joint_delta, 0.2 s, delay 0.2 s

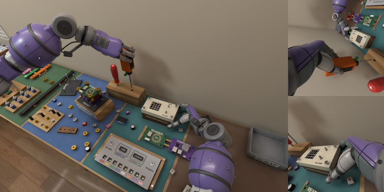R joints 49 13 -7 68 69 -57 -1, 592 -84 37, -8 80 -59, 100 10 0, 92, tips 15 -7 124, 24 100 126, 6 100 126, -10 40 66. L joints 87 46 -50 94 86 -59 -76, 619 146 272, 69 -4 -72, 11 99 4, 36, tips 18 -25 128, 22 -76 129, 2 -75 131, -16 -74 126. Torso joints 455. Base. Camera 182 -198 630, 58 36 -74, 45 -89 -7

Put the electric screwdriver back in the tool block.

R500500500500500500500501t500500500i500501500m500500500r500500500 L489502499499492512495485t496461488i500513499m501514497r503515496 B500500500
